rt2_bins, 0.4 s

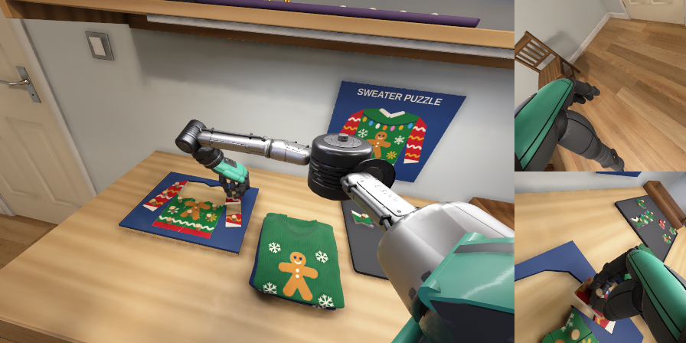R 580 -298 76, 1 0 -100, -37 -93 0, 5, tips 15 36 124, 23 56 126, 6 57 125, -10 41 61, -21 40 56. L 300 521 166, 1 -1 -100, -91 -41 0, 96, tips 15 12 123, 21 -106 124, 4 -106 125, -13 -107 122, -28 -104 102. Base. Head -34 27. Camera 142 -51 494, 66 -50 -56, -55 -83 8

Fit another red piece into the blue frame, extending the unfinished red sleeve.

0 128 130 122 128 128 126 255 128 128 128 128 128 128 128 128 128 128 128 128 128 128 128 128 128 128 128 128 128 0 128 128 128 128 128 128 128 128 128 128 128 128 128 128 128 128 128 128 128 128
